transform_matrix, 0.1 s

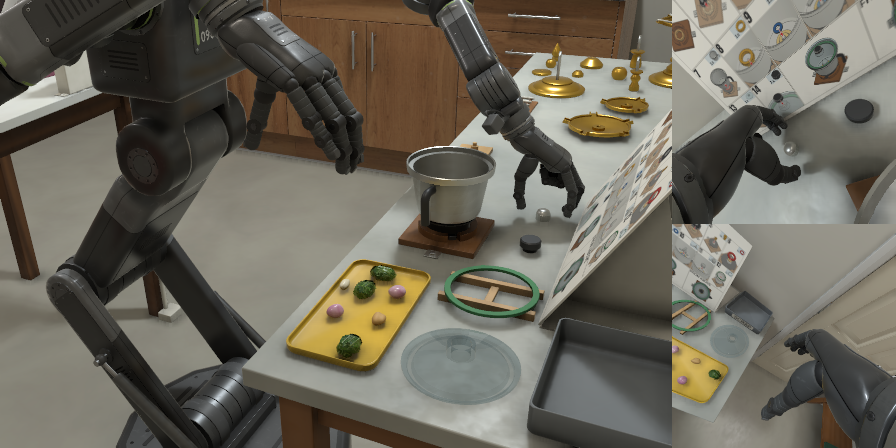R 425 -379 320, 0 0 -100, 100 0 0, 96, tips 15 -12 123, 21 106 124, 4 106 125, -13 107 122, -28 104 102. L 580 195 28, 0 0 -100, -100 -9 0, 62, tips 15 -10 124, 23 -90 125, 6 -85 125, -10 -40 66, -22 -39 60. Base. Camera 766 -984 584, -40 80 -46, 90 44 -3
right matrix: -0.001 1.000 -0.003 0.425 1.000 0.001 0.000 -0.379 0.000 -0.003 -1.000 0.320; gripper: 0.096; thumb: 0.015 -0.012 0.123; index: 0.021 0.106 0.124; middle: 0.004 0.106 0.125; ring: -0.013 0.107 0.122; little: -0.028 0.104 0.102
left matrix: 0.092 -0.996 -0.002 0.580 -0.996 -0.092 -0.001 0.195 0.001 0.003 -1.000 0.028; gripper: 0.062; thumb: 0.015 -0.010 0.124; index: 0.023 -0.090 0.125; middle: 0.006 -0.085 0.125; ring: -0.010 -0.040 0.066; little: -0.022 -0.039 0.060
base: 0.000 0.000 0.000

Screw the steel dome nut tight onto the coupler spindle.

right matrix: -0.002 1.000 -0.003 0.424 1.000 0.002 0.001 -0.379 0.001 -0.003 -1.000 0.320
left matrix: 0.093 -0.996 -0.001 0.580 -0.996 -0.093 -0.001 0.196 0.001 0.001 -1.000 0.018; gripper: 0.044; thumb: 0.015 -0.018 0.124; index: 0.023 -0.077 0.125; middle: 0.006 -0.077 0.125; little: -0.021 -0.039 0.060
